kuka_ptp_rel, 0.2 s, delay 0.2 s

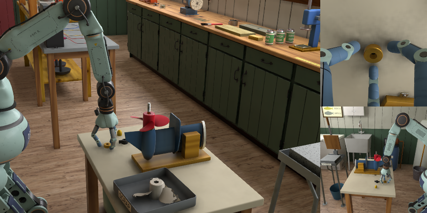R joints 1 43 119 2 10 5, 393 -9 16, 1 0 -100, 99 -15 1, 49, tips 0 -33 147, 28 17 147, -28 16 146. Torso joints 283. Base. Camera 217 -1551 796, 24 90 -36, 97 -24 3

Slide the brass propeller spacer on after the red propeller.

GRIP(36.4)
SET_thumb({thumb_x 0.0, thumb_y 3.5, thumb_z 0.0})
SET_index({index_x -2.3, index_y -0.7, index_z 0.0})
SET_middle({middle_x 2.2, middle_y -1.2, middle_z 0.0})
